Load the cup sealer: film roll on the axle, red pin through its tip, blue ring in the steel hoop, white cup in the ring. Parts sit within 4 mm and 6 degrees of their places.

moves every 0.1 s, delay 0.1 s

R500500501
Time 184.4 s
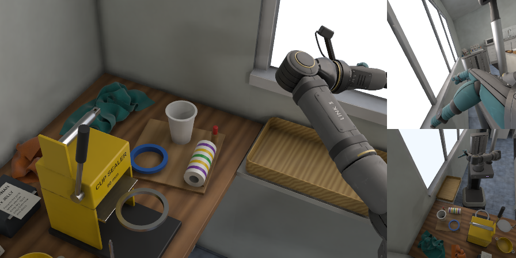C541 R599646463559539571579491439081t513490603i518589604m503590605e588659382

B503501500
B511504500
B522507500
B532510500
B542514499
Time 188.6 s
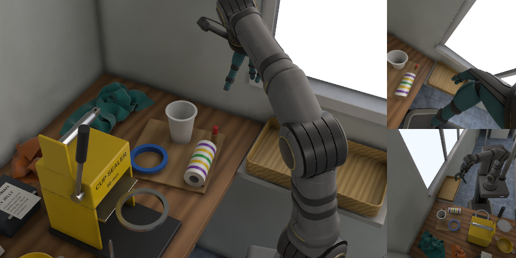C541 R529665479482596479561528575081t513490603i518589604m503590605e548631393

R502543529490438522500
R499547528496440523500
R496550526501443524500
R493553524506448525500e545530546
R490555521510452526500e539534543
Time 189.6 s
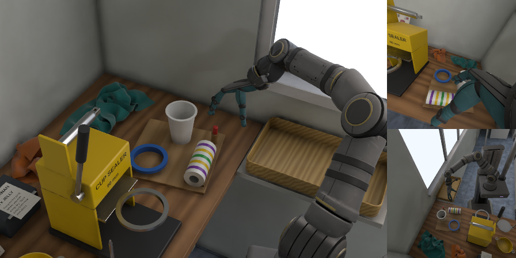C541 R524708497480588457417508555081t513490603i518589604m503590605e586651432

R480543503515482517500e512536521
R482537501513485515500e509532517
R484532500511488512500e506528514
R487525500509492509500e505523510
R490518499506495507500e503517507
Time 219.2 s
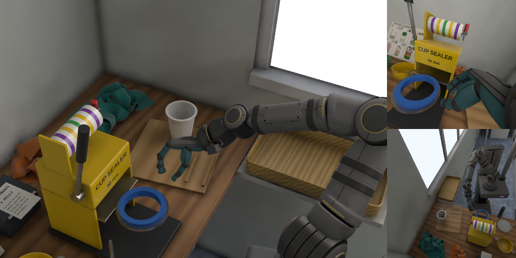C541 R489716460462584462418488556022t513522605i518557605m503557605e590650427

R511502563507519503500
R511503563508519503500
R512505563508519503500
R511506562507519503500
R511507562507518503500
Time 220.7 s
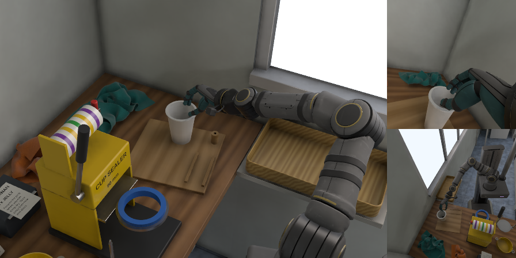C541 R501722525443581513468464588022t513522605i518557605m503557605e585665443

R499507499
R499515499
R499520499
R499521500500501500500
R499519500
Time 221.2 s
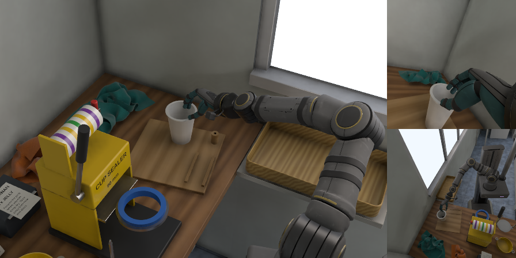C541 R500726525443581513468464587022t513522605i518557605m503557605e586668444

R499517500
R499511500
hold
hold
hold
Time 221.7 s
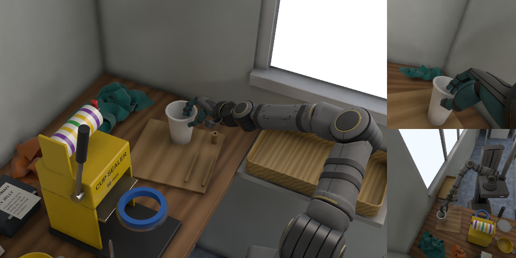C541 R500732525443581514469464588022t513522605i518557605m503557605e587672446

Rt500505499i500498500m500497500
Rt500507499i500496500m500495500
Rt500506500m500495500
Rt500504500i500496500m500495500
Rt500503500i500496500m500495500
Rt500504500i500496500m500495500
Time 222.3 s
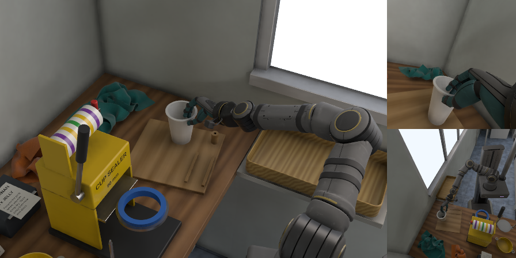C541 R500732525443581514469464588011t513528605i518552605m503551605e587672446

Rt500504500i500496500m500495500
Rt500504500i500496500m500495500
Rt500505500i500496500m500494500
Rt500505500i500495500m500499500
Rt500500499i500495500
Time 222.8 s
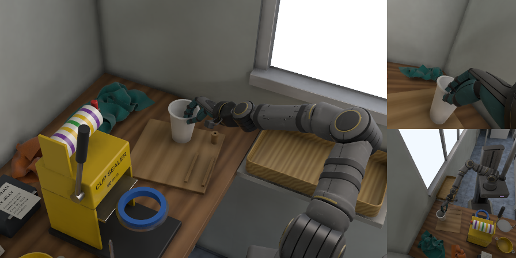C541 R500732525443581514469464588001t513532605i518547605m503544606e587672446

Rt500504498i500499499m500497498
Rt501508497i499497498m500494498
Rt501513496i499496497m500493497
Ri499495498m501495498
Ri500494498
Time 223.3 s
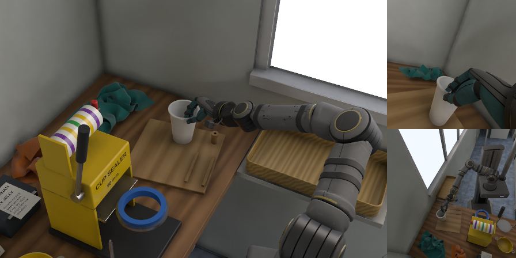C541 R500732525443581514469464588000t513534604i517546605m503543606e587672446

Re497496500
hold
Re494493500
Re494492499
Re492490499
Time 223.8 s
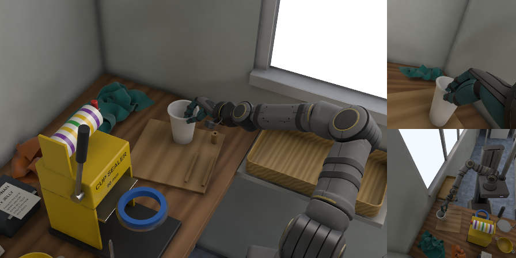C541 R500732525443581514469464588000t513534604i518545605m504544606e586671446

R499497499e493490499
R499488498500499500500e495487496
R499479494e501485492
R498471482500496500500e509483486
R496468468500493500500
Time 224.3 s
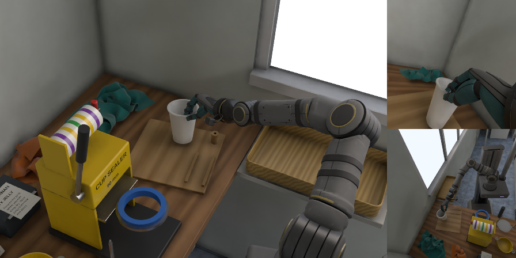C541 R500728524443581513468463587000t513534604i518546605m504544606e584666445

R495466454500489500500
R494465446500487500500
R493464442500486500500
R492465440500485500500
R491465439500483500500
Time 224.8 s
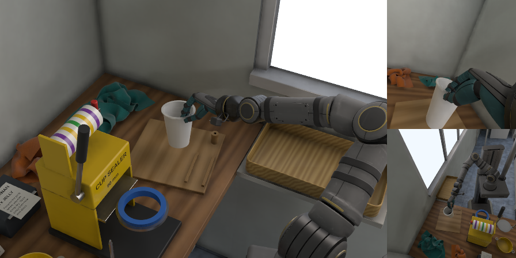C541 R498714503442581504455463581000t513534604i518546605m504544606e593659434

R491466439500482500500
R490468439500481500500e528518483
R489470438500479500500e525522489
R488472438499478500500e521525495
R488474439499476500500
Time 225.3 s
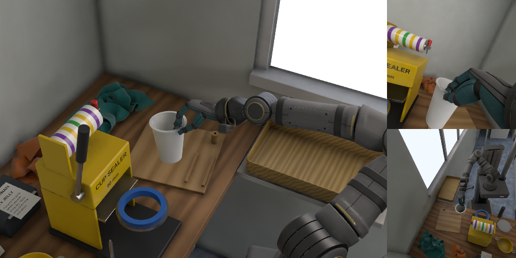C541 R495700477443582490435463566000t513534604i518546605m504544606e604661425

R487479442499476500500
R486484446500475500500
R484491452500475500500
R484496457500474501500
R484502463499475501500
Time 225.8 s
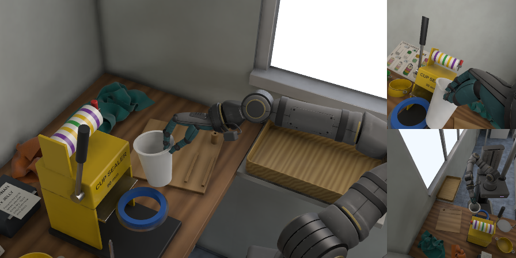C541 R490693453451582471416464540000t513534604i518546605m504544606e608671428

R485505469500477500500
R487506476500481500500
R490506483500486500500
R494504491499492500500
R497502496
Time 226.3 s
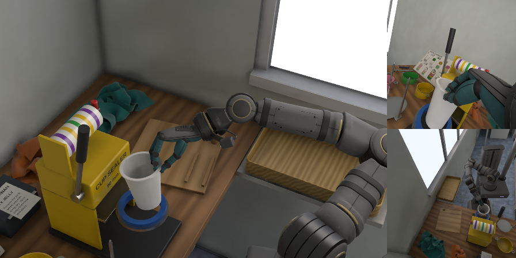C541 R485695441461582458408463514000t513534604i518546605m504544606e602679438

hold
R499500499500499500500t502510496m500495497
hold
hold
R499508500502500501500
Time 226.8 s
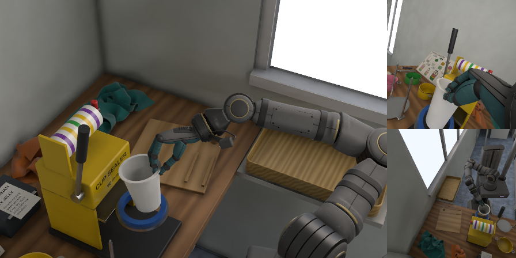C541 R485695440462582457408464512000t514534604i518546605m504543605e601680439

R499518499504501502500
R499527498505501502500
R499532499504500502500
R499536500502500500500
R499539500501500498500
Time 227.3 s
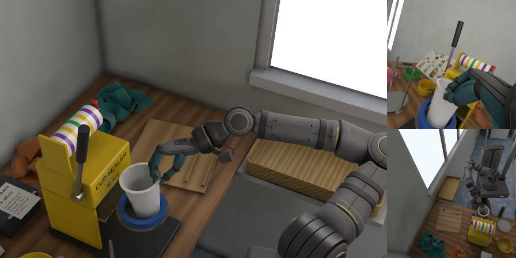C541 R484705440460583461409461511000t514534604i518546605m504543605e602683439

R499538500500500496500
R499534500
R500526500500500497500t500509497i499493497m500496498
R500519500
R500515500
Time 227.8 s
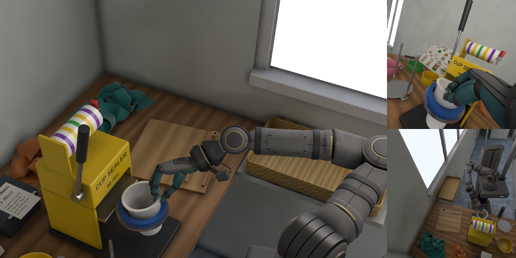C541 R485719440463584461407464511000t514534604i518545605m504543605e602686440

R499513500
R499508500
R499504500
hold
Rt500508498i500494498m500496499
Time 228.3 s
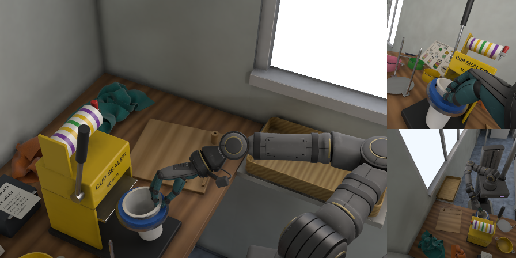C541 R485723440463585461407465511000t514534604i518546605m504543605e602687440

Rt500509497
Rt500507498i500495498m500497499
Rt500502499i499498499m500499499
Rt500499500i499500500m500500499
Rt500498500i500501500m500501499
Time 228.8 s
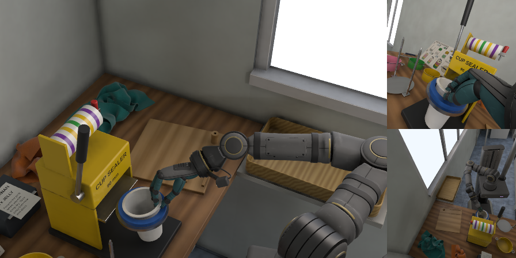C541 R485723440463585461407465511000t514535604i518547605m504544606e602687440

Rt500497500i500501500m500502499
Rt500496500i500502499m500502499
Rt499492500i500505499m500507499
Rt499488501i500509500m500509500
Rt498487501i500507500
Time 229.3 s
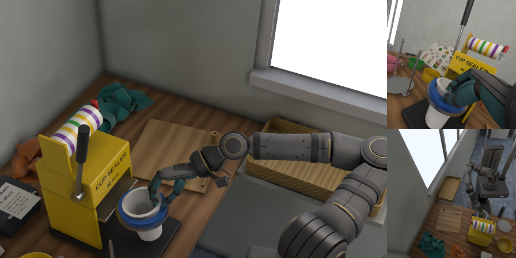C541 R485723440463585461407465511005t514532603i518550605m504549605e602687440

Rt498486501i500503500
R499500500t498487501i500499500m500501500
R499493500t497487501
R500485500t497488502
R503477502e504497496
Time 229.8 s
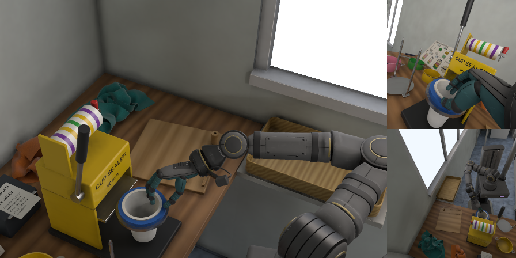C541 R485722440464585461407465511022t513520604i518555605m504555605e602687440

R508472503t500502501
R515465506t501507500
R521459507t501508500
R521460507
R518467506
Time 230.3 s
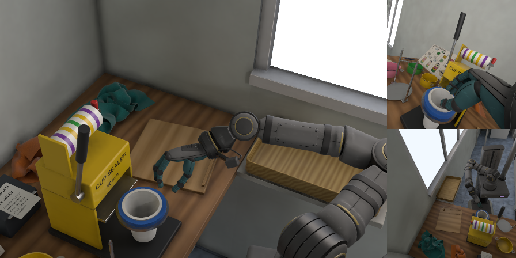C541 R490708442463585462407465511020t513522605i518554605m504555605e605685437

R510480504
hold
hold
R499500500
hold
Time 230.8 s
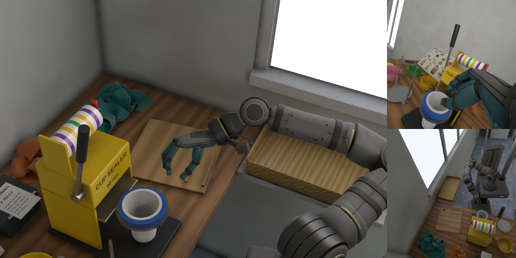C541 R494701443463585461407465511019t513524605i518554605m504555605e608684434

hold
hold
hold
hold
hold
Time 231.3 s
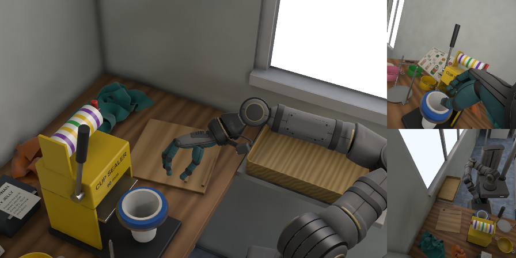C541 R494701443463585461407465511019t513524605i518554605m504555605e608684434

done
